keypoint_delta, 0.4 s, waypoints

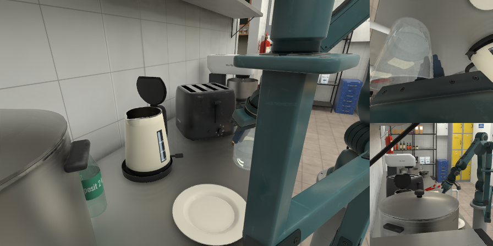R 171 290 590, -21 90 39, -89 -1 -46, 10. Camera 412, -1 37 93, 100 2 0

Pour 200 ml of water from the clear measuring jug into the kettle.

R456436490493499496511500505
